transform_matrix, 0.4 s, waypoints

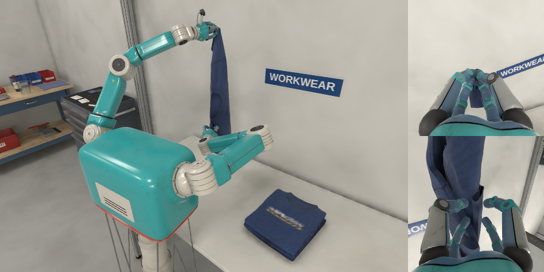R 533 8 372, 89 43 -14, -21 67 71, 39, tips 0 -27 122, 27 0 122, 0 25 122, -25 0 122. L 615 20 885, 97 -25 1, -23 -88 42, 1, tips 0 5 124, 7 0 125, 0 -9 126, -7 0 126. Base. Camera -490 -671 1014, 71 51 -48, 56 -83 -4
right matrix: -0.399 -0.213 0.892 0.533 0.608 0.667 0.431 0.008 -0.687 0.714 -0.136 0.372; gripper: 0.039; thumb: 0.000 -0.027 0.122; index: 0.027 0.000 0.122; middle: 0.000 0.025 0.122; ring: -0.025 0.000 0.122
left matrix: 0.099 -0.232 0.968 0.615 0.405 -0.879 -0.253 0.020 0.909 0.417 0.007 0.885; gripper: 0.001; thumb: 0.000 0.005 0.124; index: 0.007 0.000 0.125; middle: 0.000 -0.009 0.126; ring: -0.007 0.000 0.126
base: 0.000 0.000 0.000

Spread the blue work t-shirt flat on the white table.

right matrix: -0.398 -0.214 0.892 0.555 0.608 0.666 0.431 0.018 -0.687 0.714 -0.135 0.369; gripper: 0.045; thumb: 0.000 -0.029 0.123; index: 0.030 0.000 0.123; middle: 0.000 0.029 0.123; ring: -0.029 0.000 0.123
left matrix: 0.097 -0.232 0.968 0.615 0.405 -0.879 -0.251 0.020 0.909 0.417 0.008 0.885; gripper: 0.000; thumb: 0.000 -0.021 0.105; index: -0.028 0.000 0.094; middle: 0.000 0.030 0.093; ring: 0.031 0.000 0.094
